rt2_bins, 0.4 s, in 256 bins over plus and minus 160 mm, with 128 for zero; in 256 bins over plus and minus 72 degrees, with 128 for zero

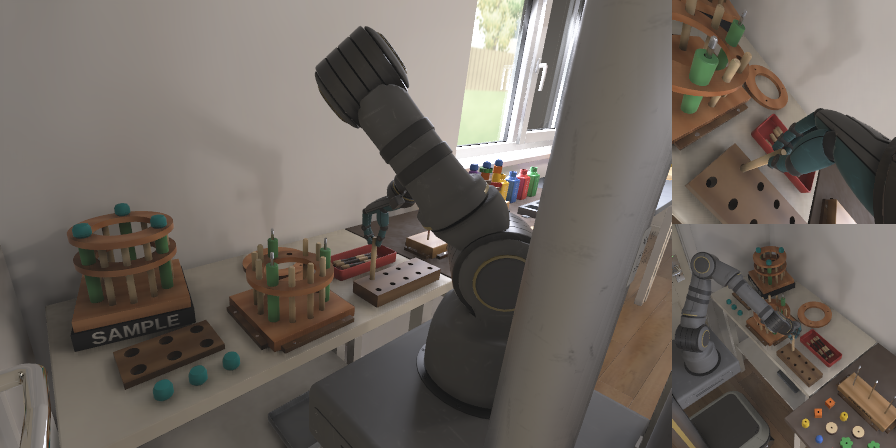R 413 -160 127, 0 -1 -100, 100 9 0, 6, tips 12 30 105, 18 49 106, 4 47 105. Base. Camera -122 392 442, 73 -60 -34, -62 -78 3

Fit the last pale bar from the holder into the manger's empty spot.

0 128 127 198 128 128 128 255 128 128 128 128 128 128 128 128 128 128 128 128
